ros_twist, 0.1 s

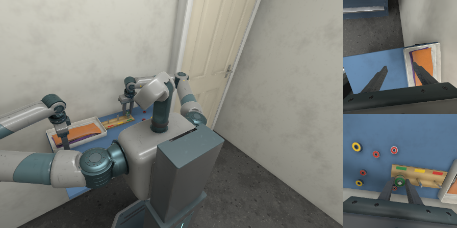R 609 -149 857, 17 0 -99, 0 100 0, 39. L 461 285 912, 17 0 -98, 98 1 17, 90. Base. Camera -339 334 1620, 59 -57 -57, -62 -77 14

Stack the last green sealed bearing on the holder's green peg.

right_twist: {linear: {x: 0.001, y: -0.003, z: -0.004}, angular: {x: 0.00, y: 0.00, z: 0.00}}
right_gripper: {position: 0.033}
left_twist: {linear: {x: 0.000, y: 0.000, z: 0.000}, angular: {x: 0.00, y: 0.00, z: 0.00}}
left_gripper: {position: 0.090}
cmd_vel: {linear: {x: 0.000, y: 0.000}, angular: {z: 0.00}}
